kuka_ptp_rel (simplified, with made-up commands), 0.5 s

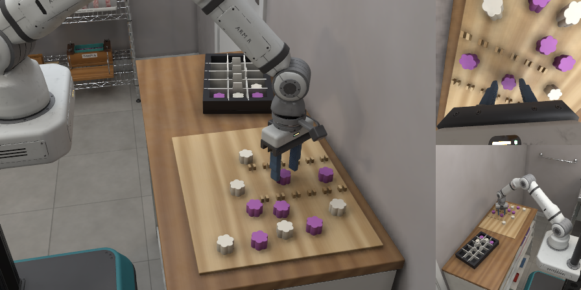R joints 23 53 84 0 43 39, 633 -247 40, 0 0 -100, -88 -47 0, 46. Torso joints 544. Base. Camera 325 -1080 723, 15 80 -57, 98 -19 -1

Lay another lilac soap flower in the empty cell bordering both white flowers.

PTP_REL {A1 0.02, A2 0.08, A3 -0.03, A4 -0.01, A5 -0.05, A6 -0.02}
GRIP(26.9)
